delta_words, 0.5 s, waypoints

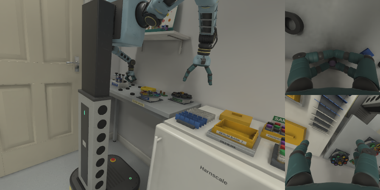R 307 79 761, 4 99 17, -96 -1 28, 112, tips 19 -66 131, 19 66 131, -19 66 131, -19 -66 131. L -106 270 1542, 3 100 6, -89 0 45, 0, tips 19 8 105, 19 -4 104, -19 -15 110, -19 15 110. Base. Camera 1130, 3 25 97, 99 -11 0

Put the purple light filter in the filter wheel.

R right 0t500500500i500500500m500500500r500500500 L right 2 up 11 near 8 ccw 2t500499499i500502498m500512492r500488492 B500500500
